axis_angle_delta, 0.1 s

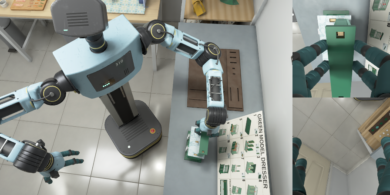R 315 -355 438, 0 0 -100, 0 100 0, 112, tips 19 -66 131, 19 66 131, -19 66 131, -19 -66 131. L 488 238 236, 0 -1 -100, 72 69 -1, 32, tips 19 23 131, 19 -25 131, -19 -24 131, -19 24 131. Base. Camera 605 -94 1261, -38 17 -91, 55 83 -7

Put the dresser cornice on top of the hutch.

right position: 0.0 0.0 0.0; index: 0.0 0.0 0.0; middle: 0.0 0.0 0.0
left position: 0.0 0.0 -0.6; rotation: -0.59 -0.80 0.09 0.1; gripper: 1.7; thumb: 0.0 -1.5 -0.5; index: 0.0 2.5 -1.0; middle: 0.0 2.5 -1.0; ring: 0.0 -2.4 -0.9
base: 0.0 0.0 0.0
